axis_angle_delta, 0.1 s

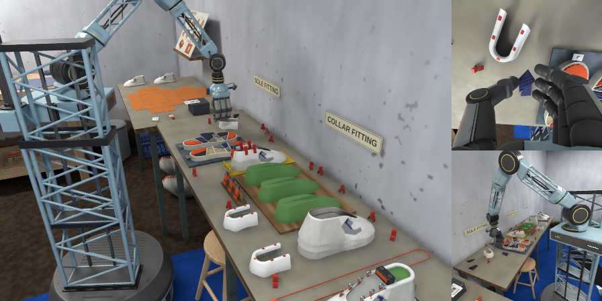R 348 -581 96, 1 0 -100, -93 -38 -1, 31, tips 0 -27 175, 30 23 177, 0 27 178, -30 23 177. Base. Camera -1347 -595 717, 90 -1 -44, -2 -100 -3

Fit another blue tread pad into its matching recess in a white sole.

position: -6.4 0.1 -0.5; rotation: 0.01 0.03 -1.00 17.4; gripper: 1.6; thumb: 0.0 0.3 -0.1; index: 0.0 0.0 0.0; middle: 0.0 -0.5 -0.1; ring: 0.0 0.0 0.0
base: 0.0 0.0 0.0
